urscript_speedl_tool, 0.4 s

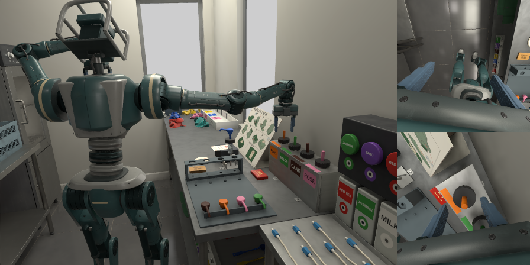R 401 359 1219, -1 100 0, 99 1 -11, 64. L -513 108 1334, 0 100 0, 100 0 -8, 110. Base. Camera 595, -1 28 96, 100 5 0

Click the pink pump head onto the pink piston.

speedl(in_tool([0.003, -0.002, -0.181, -0.01, 0.00, -0.51]), a=5) # right
rq_move(107) # right
speedl(in_tool([0.000, 0.000, 0.000, 0.00, 0.00, 0.00]), a=5) # left
rq_move(0) # left
set_base([0.000, 0.000, 0.000])
